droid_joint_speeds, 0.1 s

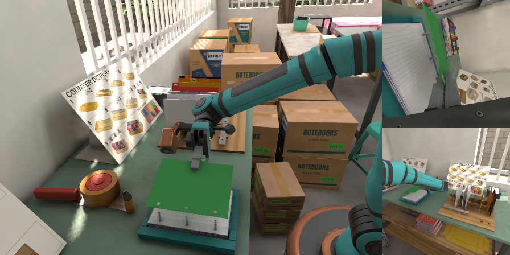R joints 27 2 118 72 90 -32, 631 -57 933, 30 92 -26, 8 25 97, 1. Base. Camera 668 472 1369, -5 -86 -51, -99 9 -5

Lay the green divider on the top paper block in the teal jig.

[0.00, 0.00, 0.00, 0.00, 0.00, 0.00, 1.00, 0.000, 0.000, 0.00]
